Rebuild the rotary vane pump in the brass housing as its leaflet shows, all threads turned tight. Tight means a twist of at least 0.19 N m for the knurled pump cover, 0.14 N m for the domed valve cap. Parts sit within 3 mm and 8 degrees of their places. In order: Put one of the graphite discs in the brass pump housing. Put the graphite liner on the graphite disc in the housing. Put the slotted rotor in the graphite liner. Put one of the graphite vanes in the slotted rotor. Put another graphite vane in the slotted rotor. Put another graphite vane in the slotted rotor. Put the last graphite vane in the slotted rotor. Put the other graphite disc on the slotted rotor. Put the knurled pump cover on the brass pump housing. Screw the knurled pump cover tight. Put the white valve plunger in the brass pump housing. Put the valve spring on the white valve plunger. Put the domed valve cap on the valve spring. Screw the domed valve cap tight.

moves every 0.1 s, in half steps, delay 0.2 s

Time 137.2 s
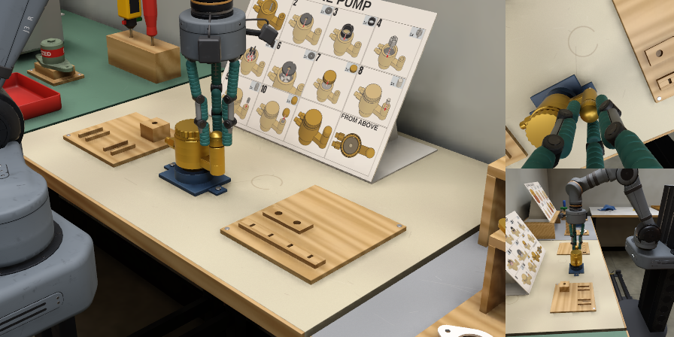C526 R480633550500600500584500446025e431542521

R502502501500500500506
hold
hold
R500500500500476500500e494506498
R500500500500434500500
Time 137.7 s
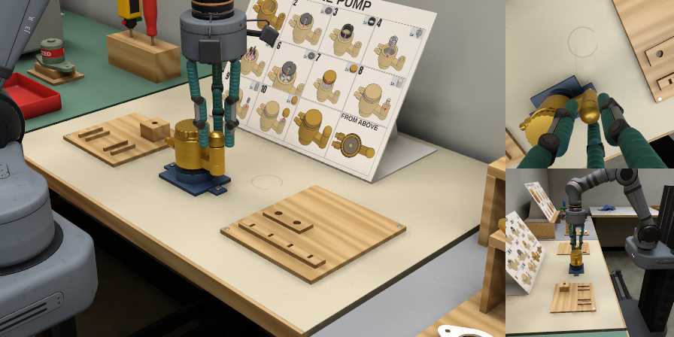C526 R480634550500600500584500446031e431542521

R498500499500406500500
R500500500500398500500
R500500500500396500500
R500500500500396500500
R500500500500396500500
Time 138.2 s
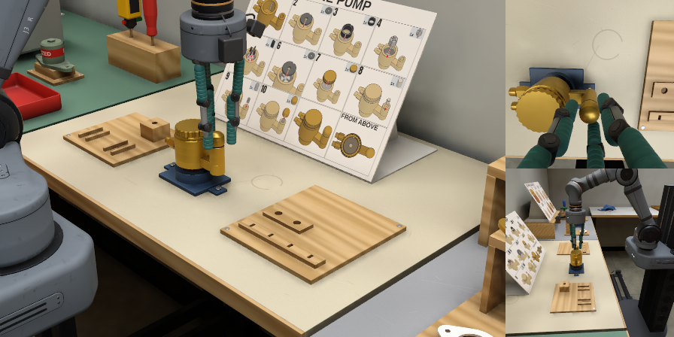C526 R480634550500600500600500504031e431542521

R500500500500396500500
R500500500500396500500
R500500500500396500500
R500500500500396500500
R500500500500396500500
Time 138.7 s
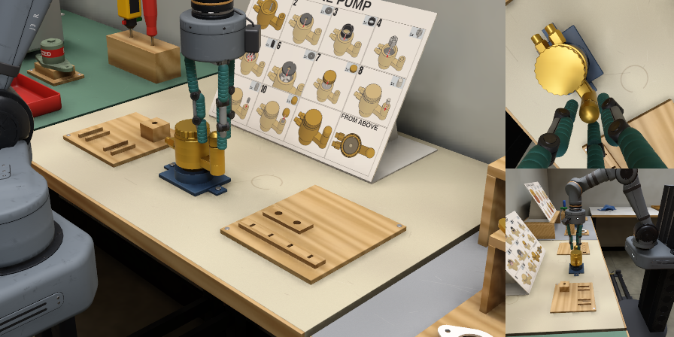C526 R480633550500600500553500585031e431541521

R500500500500398500500e500502500
R501500498500398500500
R500500500500396500500
R500500500500398500500
R500500500500398500500
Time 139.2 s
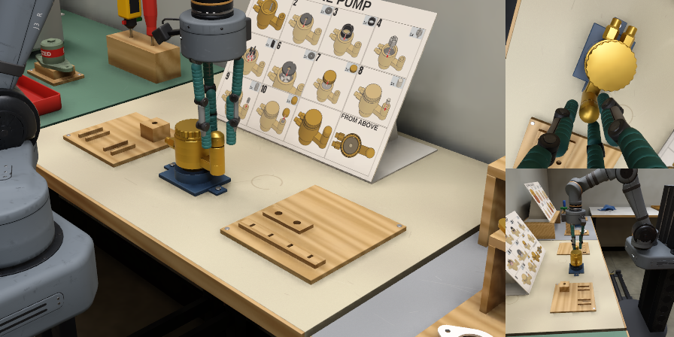C526 R480633550500600500459500591031e431540521

R500500500500396500500
R500502500500398500500
R500502500500396500500
R500500500500398500500
R500500500500396500500e500502503
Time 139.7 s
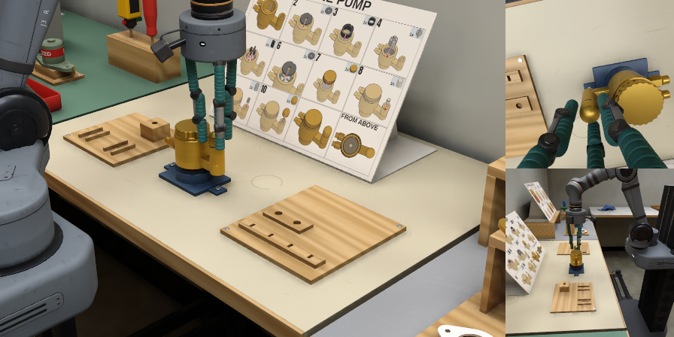C526 R480633550500600501402500517031e432539520

R500500500498396499500
R498500499498398499500
R500500500500420500500
R502500501500460500500
R500500500
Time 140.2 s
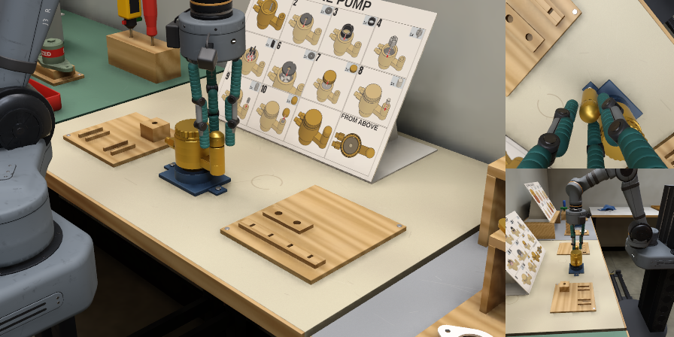C526 R480633550501600500423501436031e433538520

hold
hold
R500500500500502500487
hold
hold
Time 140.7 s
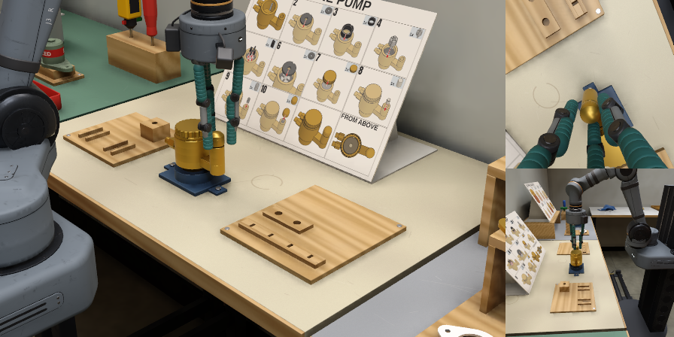C526 R480633550501600500443501418031e433538520

R500500500500508500500
R500500500500544500500
R500500500500584500492
R500500500500602500500
R500500500502606501500
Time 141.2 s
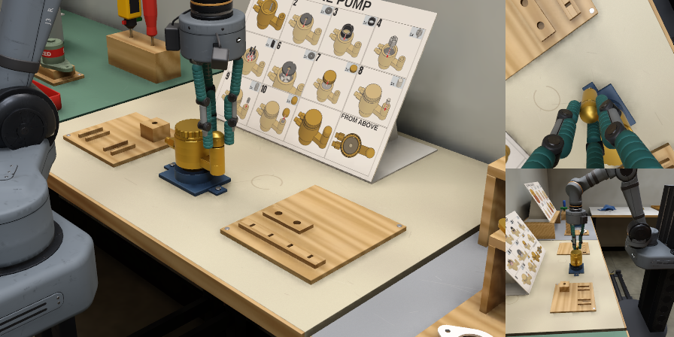C526 R480634550500600500432500427025e433538520

R500498500502604501500
R502498501502604501500
R502498501502606501500
R502498501502606501500
R502498501500606500500
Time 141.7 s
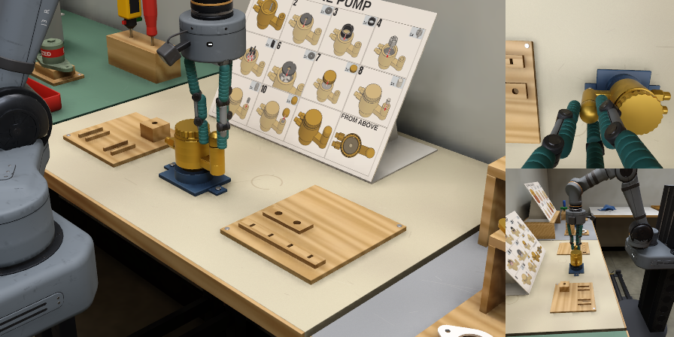C526 R480634550500600500401500516025e432539520

R502498501500606500500
R502498501500604500500
R502498501500606500500e492510501
R502498501500606500500
R502498501501606498500
